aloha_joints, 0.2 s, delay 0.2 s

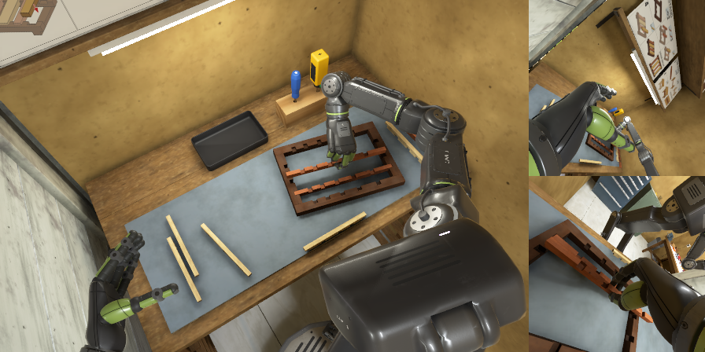R joints 42 67 -48 69 105 -109 -148, 353 -459 80, 8 18 -98, -81 59 4, 7, tips 15 36 124, 24 58 125, 6 58 125, -10 43 56, -22 41 51. L joints 36 14 15 129 86 -86 84, 387 106 479, -20 -98 8, -97 21 10, 96, tips 15 12 123, 21 -106 124, 4 -106 125, -13 -107 122, -28 -104 102. Torso joints 458. Base. Camera 95 140 1078, 35 -37 -86, -80 -60 -6
[0.630, 0.238, 0.258, 2.243, 1.495, -1.508, 1.471, 1.00, 0.015, 0.012, 0.123, 0.021, -0.106, 0.124, 0.004, -0.106, 0.125, -0.013, -0.107, 0.122, -0.028, -0.104, 0.102, 0.733, 1.166, -0.832, 1.204, 1.828, -1.905, -2.585, 0.07, 0.015, 0.036, 0.124, 0.024, 0.058, 0.125, 0.006, 0.058, 0.125, -0.010, 0.043, 0.056, -0.022, 0.041, 0.051, 0.458, 0.000, 0.000, 0.000]

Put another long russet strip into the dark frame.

[0.629, 0.238, 0.259, 2.244, 1.496, -1.508, 1.471, 1.00, 0.015, 0.012, 0.123, 0.021, -0.106, 0.124, 0.004, -0.106, 0.125, -0.013, -0.107, 0.122, -0.028, -0.104, 0.102, 0.734, 1.134, -0.851, 1.131, 1.786, -1.927, -2.664, 0.00, 0.016, 0.046, 0.121, 0.023, 0.052, 0.123, 0.006, 0.053, 0.123, -0.010, 0.044, 0.056, -0.021, 0.041, 0.051, 0.458, 0.000, 0.000, 0.000]
